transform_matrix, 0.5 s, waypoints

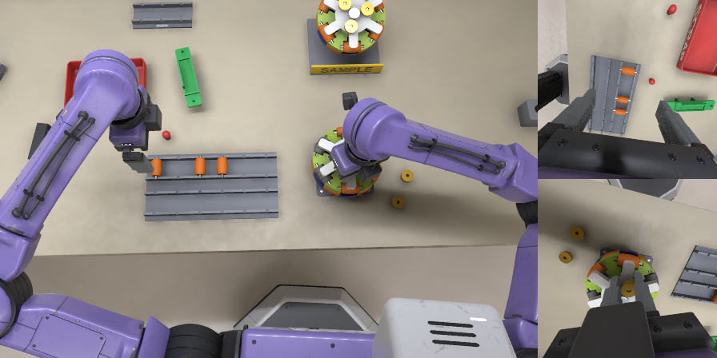R 423 -13 97, 0 0 -100, -44 90 0, 24. L 438 365 175, 0 0 -100, 100 7 0, 94. Base. Camera 142 132 963, 29 1 -96, 5 -100 0
right matrix: -0.897 -0.443 -0.001 0.423 -0.443 0.897 0.001 -0.013 0.001 0.001 -1.000 0.097; gripper: 0.024
left matrix: -0.073 0.997 0.002 0.438 0.997 0.073 -0.001 0.365 -0.001 0.002 -1.000 0.175; gripper: 0.094
base: 0.000 0.000 0.000

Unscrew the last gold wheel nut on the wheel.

right matrix: -0.999 -0.044 -0.002 0.422 -0.044 0.999 0.000 -0.009 0.002 0.000 -1.000 0.097; gripper: 0.039
left matrix: -0.073 0.997 0.002 0.438 0.997 0.073 0.000 0.365 -0.001 0.002 -1.000 0.175
